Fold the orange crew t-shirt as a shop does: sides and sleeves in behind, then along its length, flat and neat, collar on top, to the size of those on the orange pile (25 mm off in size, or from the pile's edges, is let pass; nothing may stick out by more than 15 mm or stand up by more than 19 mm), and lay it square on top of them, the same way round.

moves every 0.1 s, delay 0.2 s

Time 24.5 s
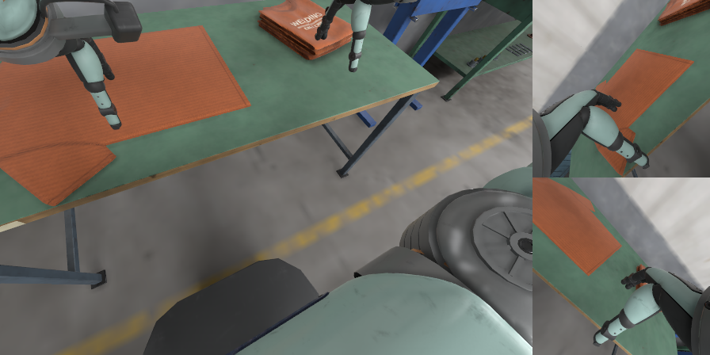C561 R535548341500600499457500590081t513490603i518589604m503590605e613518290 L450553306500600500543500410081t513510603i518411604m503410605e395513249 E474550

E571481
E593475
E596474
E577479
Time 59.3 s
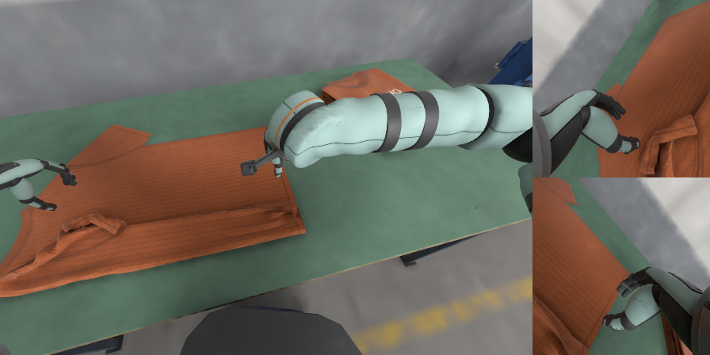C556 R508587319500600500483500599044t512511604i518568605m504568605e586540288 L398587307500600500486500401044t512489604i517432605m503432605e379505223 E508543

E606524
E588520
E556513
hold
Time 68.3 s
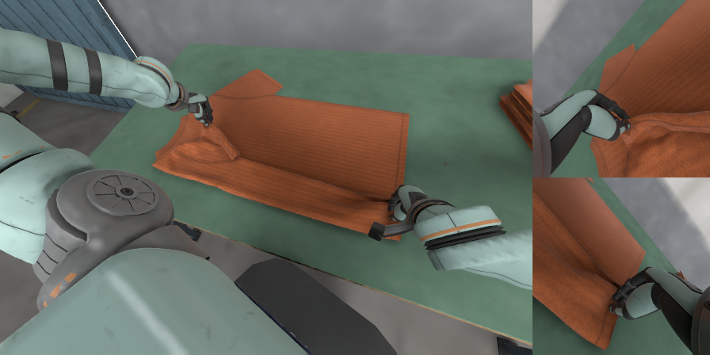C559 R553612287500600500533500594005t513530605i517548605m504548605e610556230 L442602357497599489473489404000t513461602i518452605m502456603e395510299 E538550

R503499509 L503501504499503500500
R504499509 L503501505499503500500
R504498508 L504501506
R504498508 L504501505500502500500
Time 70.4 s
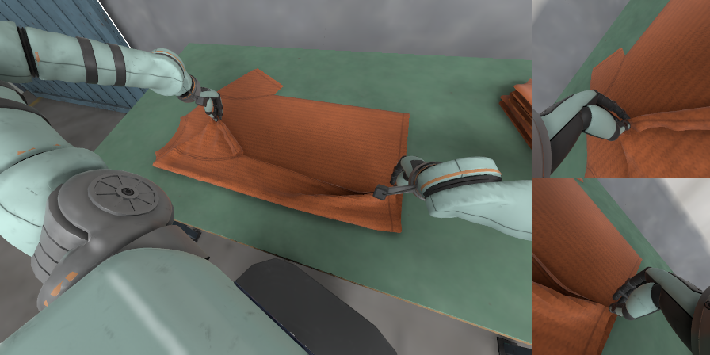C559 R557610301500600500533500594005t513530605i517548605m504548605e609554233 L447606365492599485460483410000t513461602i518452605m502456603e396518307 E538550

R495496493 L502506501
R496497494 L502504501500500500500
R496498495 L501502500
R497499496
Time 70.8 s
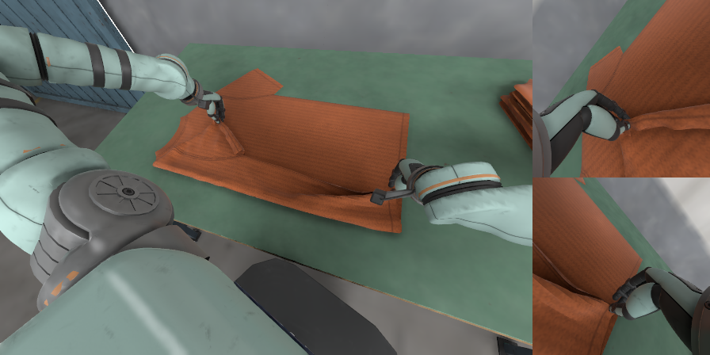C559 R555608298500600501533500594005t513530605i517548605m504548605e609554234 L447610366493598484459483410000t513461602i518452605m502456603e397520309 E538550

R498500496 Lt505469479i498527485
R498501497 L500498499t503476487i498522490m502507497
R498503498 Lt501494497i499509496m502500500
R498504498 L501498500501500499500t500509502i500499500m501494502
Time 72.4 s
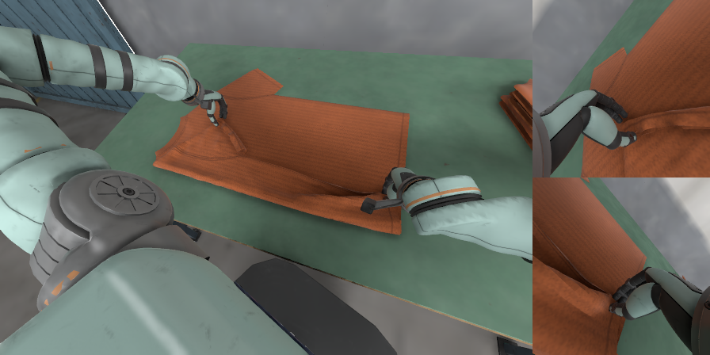C559 R552612297500600500534500594006t513530605i517549605m504548605e607557234 L448608367496599489463488408028t512481605i518440605m503440605e397519308 E538550

R500488499t500497500i500502500m500502500 L501486498503494499500t500502500i500499500m500499500
R500486498i500502500 L501488498503495499500t500506500i500495500m500494500
R500486498t500498500i500502500m500502500 L500490498503494499500t500502500i500499500m500499500
R500487499t500498500i500502500m500502500 L501494497502492500500t501505500i500495500m500495500
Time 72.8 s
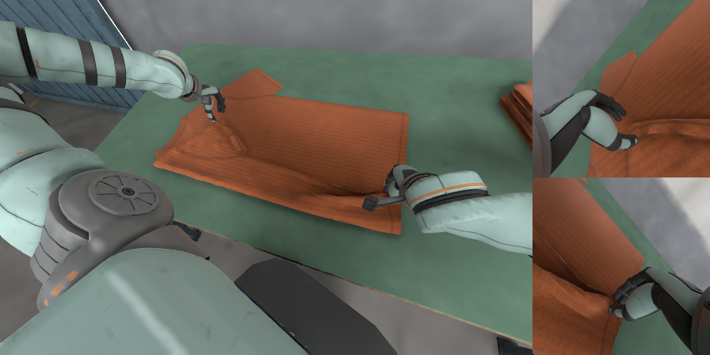C559 R552609297500600500534500594010t513528605i517551605m504551605e608554235 L448603367498600493471493404037t512485605i518436605m503436605e396516305 E538550

R501488500t500498500i500502500m500502500 L501496495501491500500t501502500i500498500m500499500
R502490502t500498500i500502500m500502500 L502497492501490500500t500505500i500495500m500495500
R503491504500501500500t500498500i500502500m500502500 L502497490501489500500t500502500i500498500m500498500
R505491509500502500500t500498500i500502500m500502500 L501497488501490500500t500505500i500496500m500495500
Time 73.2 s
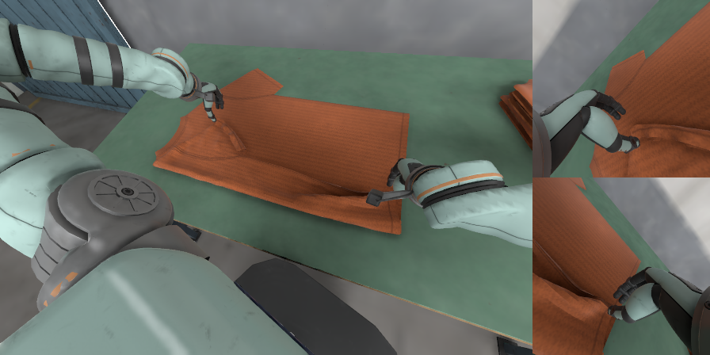C559 R553604297500600500534500594015t512526605i517553605m504553605e608550235 L448601366499600496483496402045t513489605i518432605m503432605e396515305 E538550

R507491514t500498500i500502500m500502500 L501498486501490500500t500502500i500498500m500498500
R508492517500501500500t500498500i500502500m500502500 L502498485501490500500t500504500i500496500m500496500
R509493519500502500500t500498500i500502500m500502500 L502497484500489500500i500498500m500498500
R511493521i500502500 L502497484500489500500t500504500i500496500m500496500
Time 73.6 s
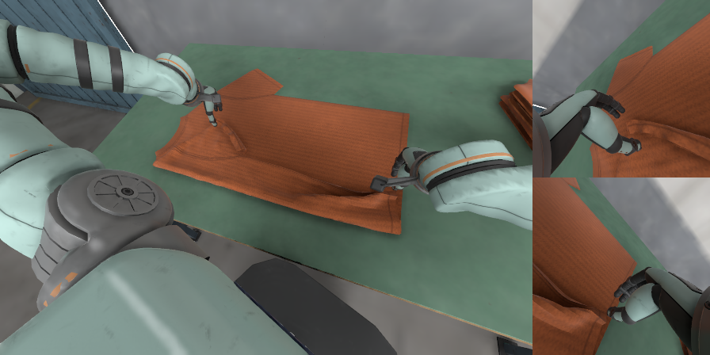C559 R555600302500600500536500593019t512523605i518555605m504555605e607548236 L449601361500600497499497400052t513493605i518428605m503428605e396515304 E538550

R511493522501502500500t500498500i500502500m500502500 L502498484501490501500i500498500m500498500
R511493522i500502500 L501498484501490501500t500504500i500496500m500496500
R510494521501501500500t501498500i500502500m500502500 L501498485501490500500
R509494518501502500500t501498500i500502500m500502500 L502498487501490500500t500503500i500496500m500497500
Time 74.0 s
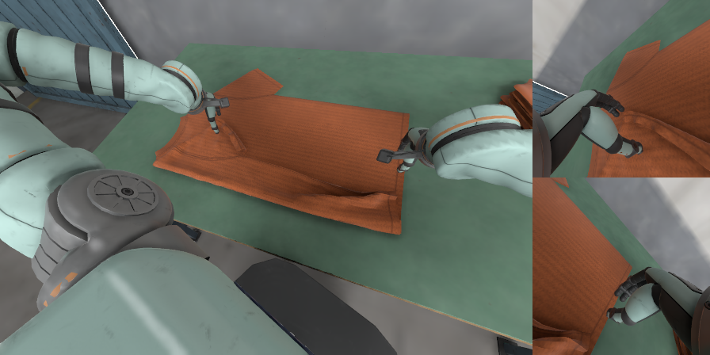C559 R560598312500600500539500592023t512522605i518557605m504557605e605548239 L450600354500600498515498401059t513497605i518425605m503425605e396515305 E538550

R508495515t500497500i500502500m500502500 L501499489500489500500t500503500m500497500
R505497511500502500500m500502500 L501498492500489500500t500503500i500497500m500497500
R503497506t500498500i500501500 L501498494501491500500
R502497502 L500498496501495500500
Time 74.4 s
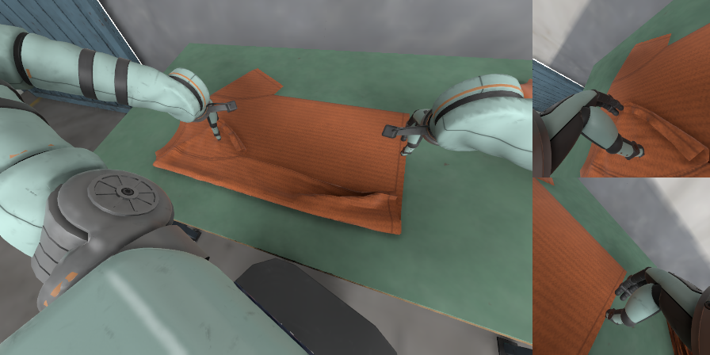C559 R564596321500600500541500591029t513519605i518560605m504560605e603548242 L450600349500600499533499406068t512501605i518421605m503421605e397517307 E538550

L500498498500498500500
hold
hold
L500500499500499500500
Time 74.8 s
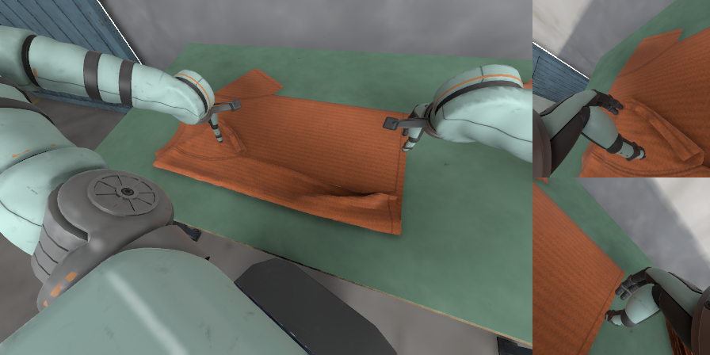C559 R564596322500600500542500591030t513518605i518560605m504561605e602548242 L450600349501600500538500407070t512502605i518419605m503420605e397518308 E538550

R500499499500501500500 L500502499500498501500
L500505498500498501500
L500507497501498500500
L500508497501497500500
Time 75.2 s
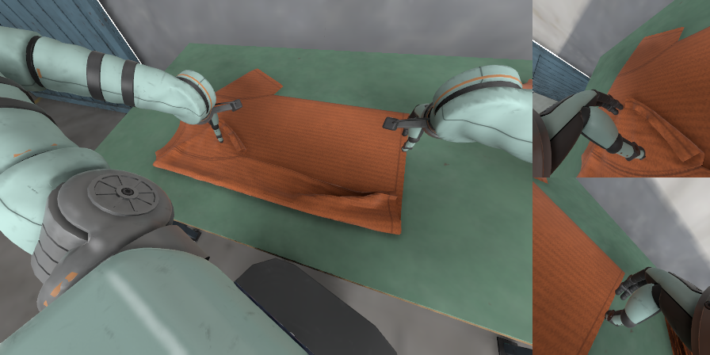C559 R564596322500600500542500591030t513518605i518560605m504561605e602548243 L450602349500600500540500408070t512502605i518419605m503420605e398520309 E538550

R500498498501501499500 L500509497500497500500
L500510497500498500500
R500498499500501500500 L500510497500498500500
L500509497500498500500
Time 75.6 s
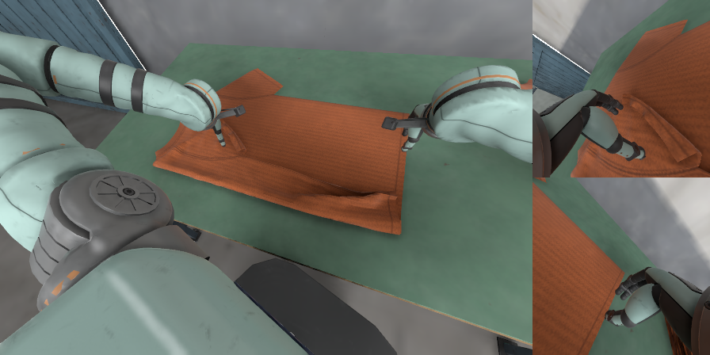C559 R564596322501600500543499590030t513518605i518560605m504561605e602548243 L450606348500600500543500410070t512502605i518419605m503420605e398523312 E538550

R500499500 L500507498500498500500
L500505498500498501500
R501498499500501500500 L501503498500498501500
R501498499 L502500499500498500500
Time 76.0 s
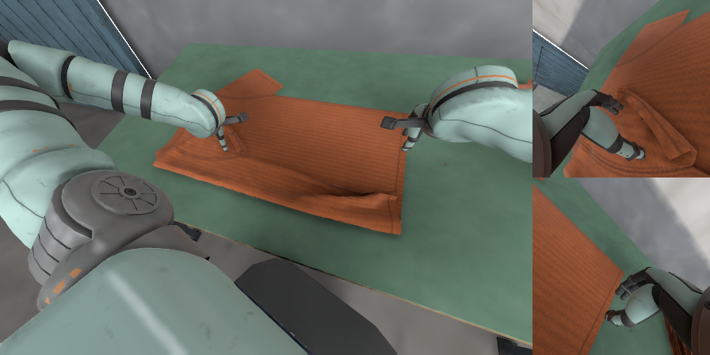C559 R564596322501600500544500590030t513518605i518560605m504561605e602548243 L450610347500600500546500411070t512502605i518419605m503420605e399527315 E538550

L502499499
L503499499
R500498499500501500500 L504498500
R501498500 L506498501
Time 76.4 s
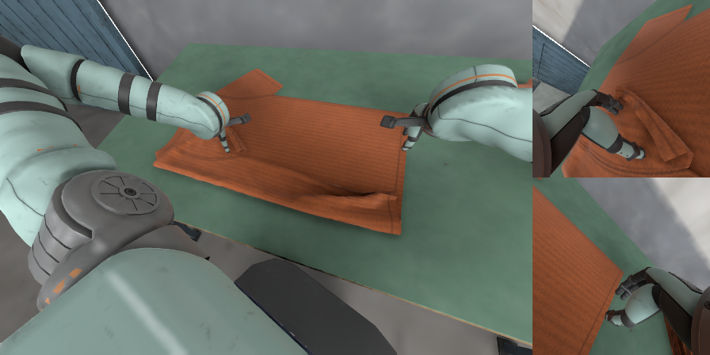C559 R564596322501600500545500590030t513518605i518560605m504561605e602547243 L451611347499600500548500412070t512502605i518419605m503420605e400529316 E538550

L507498502
R501499500501501500500 L508498503
L508498503
L509499503
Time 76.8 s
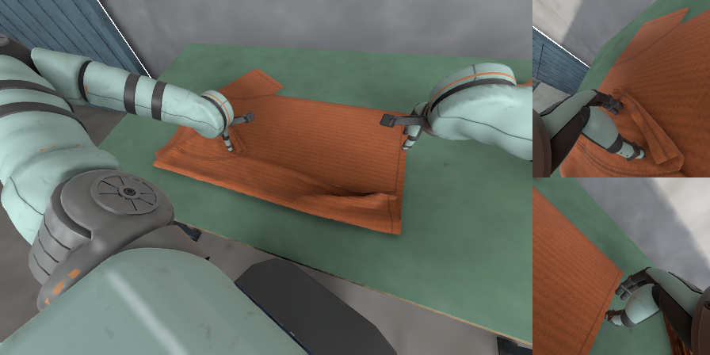C559 R565596323501600500545500589030t513518605i518560605m504561605e601547243 L454611348499600499548500412070t512502605i518419605m503420605e401531318 E538550

R501498499 L509499503
R501498500500501500500 L510498504
R501499500 L510498505
R501499500 L510498504
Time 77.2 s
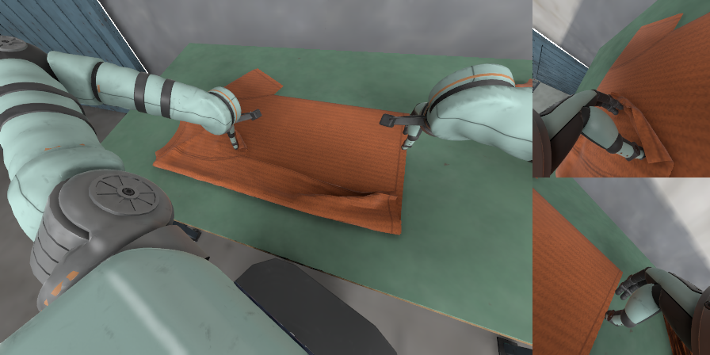C559 R565596323501600500546499589030t513518605i518560605m504561605e601547244 L458611350499600499548500412070t512502605i518419605m503420605e403535321 E538550

R501498500 L510498505
R500498500500501500500 L511498505
R500499500 L510498505
R501499500 L509498505
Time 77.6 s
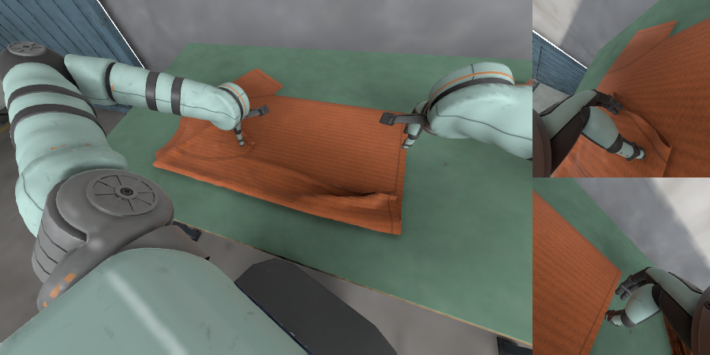C559 R565596324501600500547500588030t513518605i518560605m504561605e601547244 L462611353499600499548500412070t512502605i518419605m503420605e406539323 E538550

R501498500 L509498505e510506507
R501498500500501500500e499497502 L509498505e509504506
R501498500 L508498505
R501498501 L507497505501501500500t500494501i500504501m500502500
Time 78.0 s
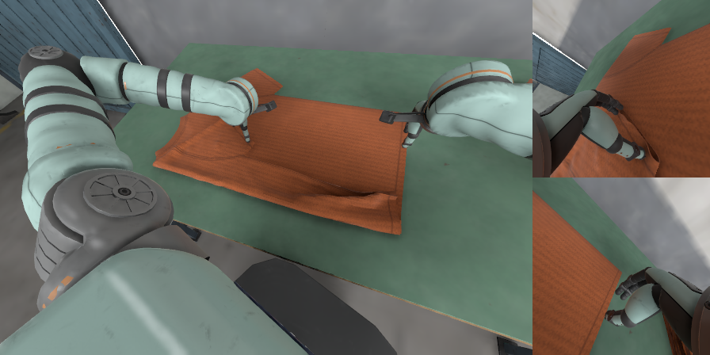C560 R565596324501600500548500588030t513518605i518560605m504561605e600546244 L467611356499600499548500412070t512502605i518419605m503420605e409540326 E538550

R501499501 L507496505501502500500t501488501i499508501m500504500
R501499500501501500500 L507494505500503500500t501480500i499513501m500507500
R501499500 L507492505500503500500t501482499i499512500m500506500
R501498500 L507491507t500505499i500496499m500501500
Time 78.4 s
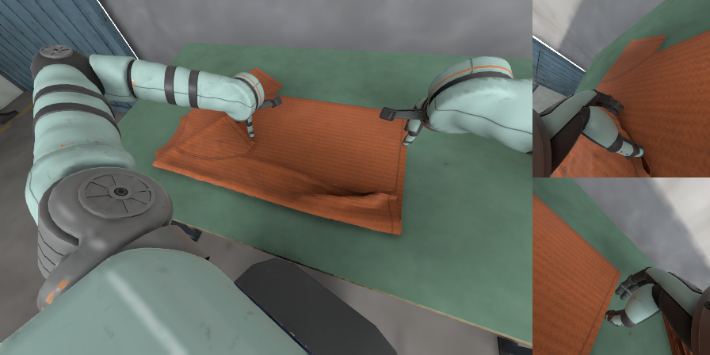C560 R566596325501600500549500587030t513518605i518560605m504561605e600546245 L469610359499600500546500411059t513495606i518425606m503422605e411542327 E538550

R501498501500501500500 L506491509500502500500t499513499i501493499m500498500
R502499502500502500500 L504491511500504500500
R503499503500503500500 L503491513501506500500t500505500i500499500m500501500
R503499505500504500500 L502490516501507500500t500501500i500501500
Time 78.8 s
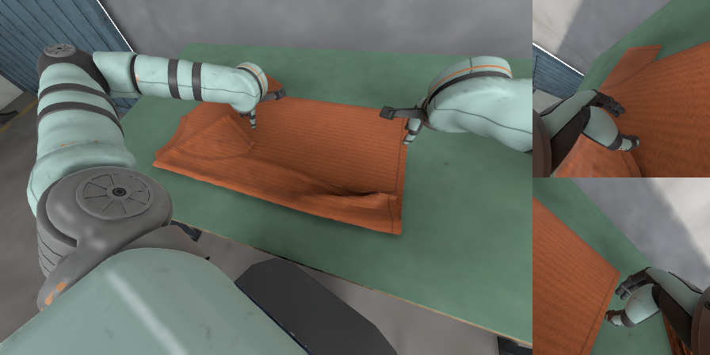C560 R566596326501600500550499587030t513518605i518560605m504561605e599546245 L472607363499600499543500410056t513493605i518425606m503424605e412541328 E538550

R504500507500504500500 L501489520500507500500t500497500i500502500m500503500
R505501509500504500500 L500489522500506500500t500495500m500501500
R506501510501504500500 L500488523501506499500t501484499i500508500m500504499
R506500510501504500500 L500488524501507499500t500498500i500503500m500503500
